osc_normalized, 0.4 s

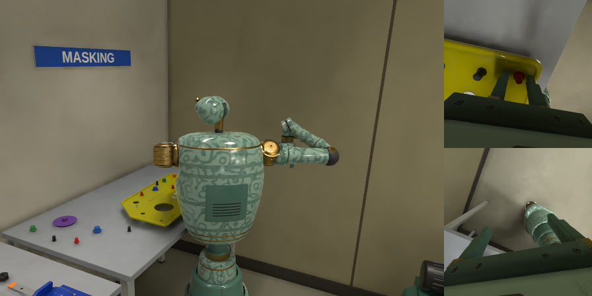R 285 -429 241, -1 0 -100, -98 -18 1, 110. L 507 -55 60, -2 -1 -100, -58 -81 2, 34. Base. Camera -1403 291 794, 95 -20 -26, -20 -98 3

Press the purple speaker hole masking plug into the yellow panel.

[0.000, 0.000, 0.000, 0.000, 0.000, 0.000, -1.00, 0.001, 0.001, 0.167, 0.000, 0.000, 0.000, 0.38, 0.000, 0.000, 0.000]
